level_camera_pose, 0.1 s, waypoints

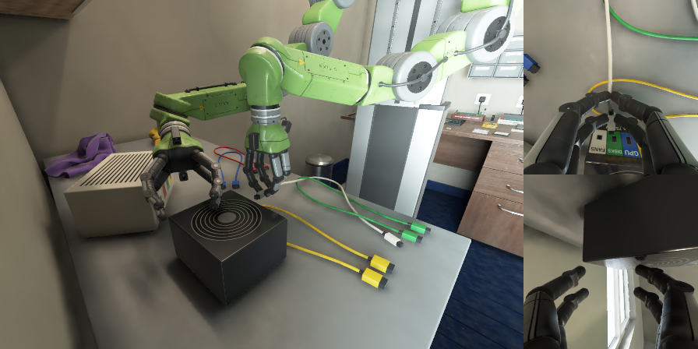R -127 205 344, 32 46 -83, 93 0 36, 70, tips 19 -43 147, 18 43 146, -18 43 146, -18 -42 146. L 10 251 485, 2 100 1, 79 -1 -62, 0, tips 19 6 147, 18 -7 147, -18 -9 145, -18 12 145. Base. Camera 325, -1 41 91, 100 2 0
R468551336532546417593500536070t500500500i500500500m500500500r500500500 L502563371502600501579499438000t500500500i500500500m500500500r500500500 B500500500

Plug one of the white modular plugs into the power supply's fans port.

R468554336532546417593500536069 L497567370501600501572500431000t500466475i500546463m500541469r500458470
